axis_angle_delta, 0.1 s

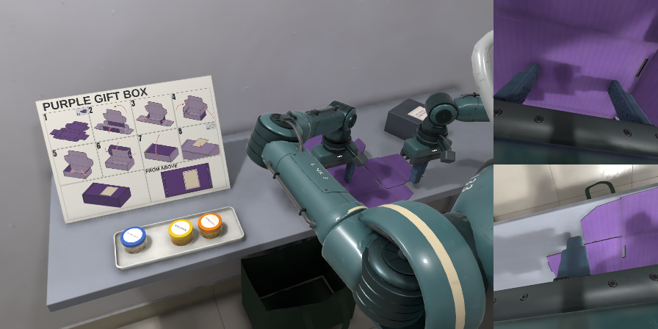R 438 -184 872, 1 4 -100, -1 100 4, 0. L 518 24 855, 1 0 -100, 0 100 0, 99. Base. Camera -182 501 1569, 74 -26 -62, -34 -94 -1

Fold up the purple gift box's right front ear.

right position: -0.5 -0.4 -1.8; rotation: -0.98 0.20 0.02 1.9
left position: 0.0 0.0 -1.1; rotation: -0.87 0.50 0.00 0.5; gripper: 10.0
base: 0.0 0.0 0.0
